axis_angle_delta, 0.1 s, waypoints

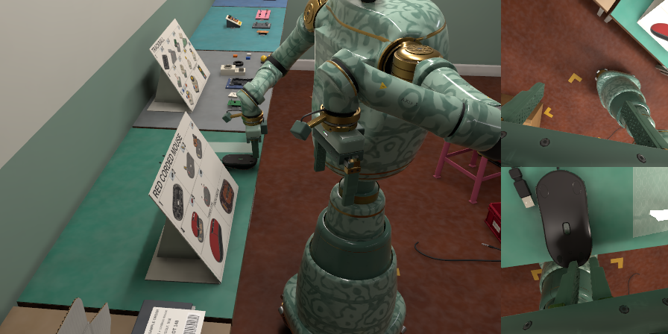R 270 -225 53, -9 -3 -100, -30 -95 6, 16. L 339 441 377, 0 0 -100, 0 -100 0, 110. Base. Camera 724 1137 903, -26 -81 -53, -95 31 -1

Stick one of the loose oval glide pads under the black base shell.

right position: 0.0 0.0 1.0; rotation: -0.13 -0.69 0.71 0.9
left position: -0.1 0.0 0.0; rotation: 0.53 0.84 -0.02 0.2
base: 0.0 0.0 0.0
